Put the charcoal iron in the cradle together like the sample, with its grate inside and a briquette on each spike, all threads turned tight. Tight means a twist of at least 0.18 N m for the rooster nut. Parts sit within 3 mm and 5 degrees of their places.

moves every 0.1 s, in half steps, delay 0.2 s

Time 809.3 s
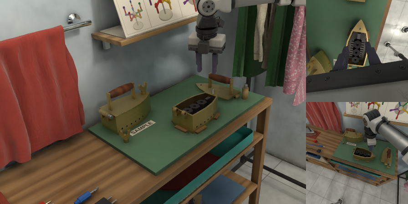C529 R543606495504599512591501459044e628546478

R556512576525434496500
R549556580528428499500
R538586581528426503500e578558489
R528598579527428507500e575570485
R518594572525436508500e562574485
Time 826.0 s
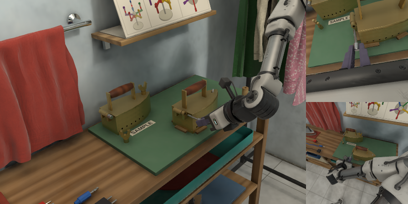C529 R529633454445557561574500567013e604545476

R492502510
R493502508
R493500508
R500500500
hold
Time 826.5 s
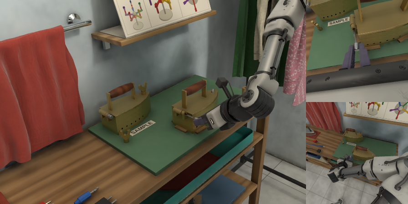C529 R527634456445557561574500567013e604545476

hold
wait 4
R499498502
R499496502
R496494505
R493498508
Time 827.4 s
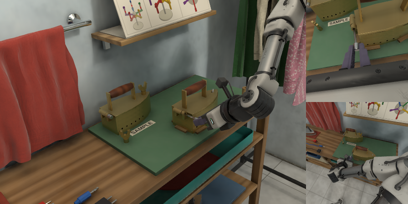C529 R527634456445557561574500567013e604545476

R492500510498500499500
R493500508
R493498508
R491500508
R500500500
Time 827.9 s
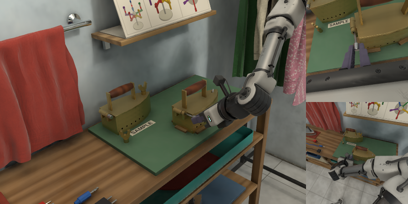C529 R526633458445558560574500567013e605543476

hold
hold
hold
hold
hold
hold
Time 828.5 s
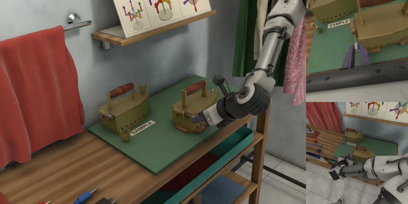C529 R526633458445558560574500567013e605543476

R499500497
hold
R498500499
R495500502
R494500504
R494500506
R496500507
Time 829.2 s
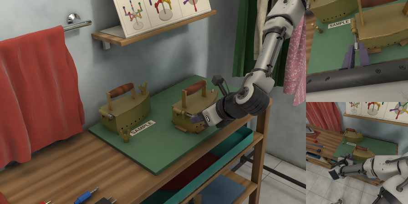C529 R525633458445558561574500567013e605544476

R497500508
hold
hold
R503500503
hold
R503500503
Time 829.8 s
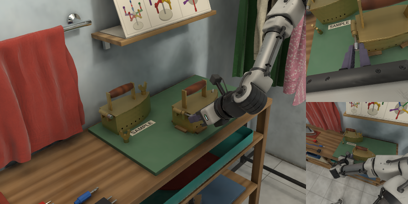C529 R524633459445558560574500568013e605543476

hold
R503500503
hold
R501500503500502500510
R501500503500502500508
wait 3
